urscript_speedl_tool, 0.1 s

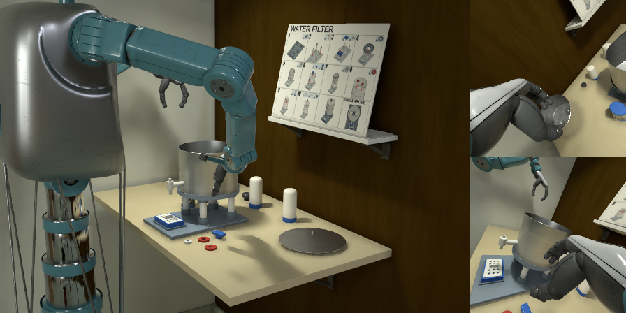R -49 448 1541, -34 87 35, 14 -32 94, 60, tips 15 9 124, 24 84 125, 6 84 125. L -220 274 1979, 0 100 0, -93 0 -38, 46, tips 15 -16 124, 24 -77 125, 7 -78 126. Base. Camera 618, 0 23 97, 100 -1 0

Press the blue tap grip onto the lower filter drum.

speedl(in_tool([0.010, -0.067, 0.095, 0.44, -0.29, -0.50]), a=5) # right
rq_move(95) # right
set_thumb([0.000, 0.000, 0.000]) # right
set_index([0.000, 0.000, 0.000]) # right
set_middle([0.000, 0.000, 0.000]) # right
speedl(in_tool([0.000, 0.000, 0.000, 0.00, 0.00, 0.00]), a=5) # left
rq_move(132) # left
set_thumb([0.000, 0.000, 0.000]) # left
set_index([0.000, 0.000, 0.000]) # left
set_middle([0.000, 0.000, 0.000]) # left
set_base([0.000, 0.000, 0.00])
